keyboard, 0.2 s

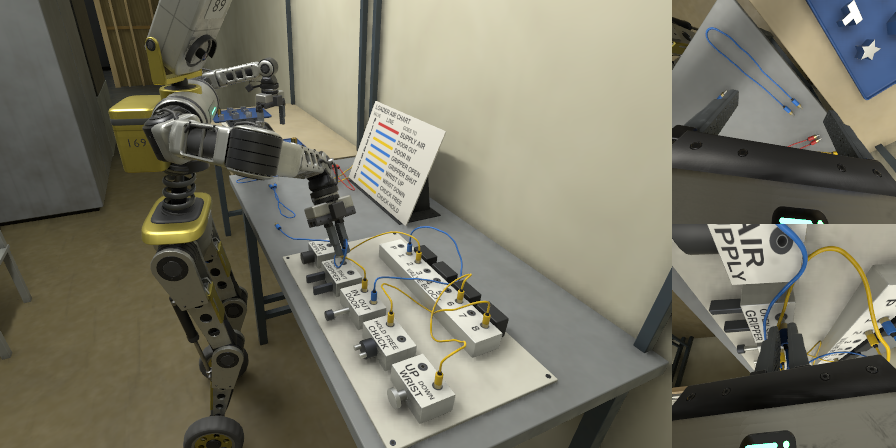R 15 528 820, 29 87 -41, 81 0 58, 11. L -244 424 1542, 0 100 0, 52 0 85, 110. Base. Camera 1491, 0 49 87, 100 0 0

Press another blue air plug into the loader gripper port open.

R> a1 s1 x11
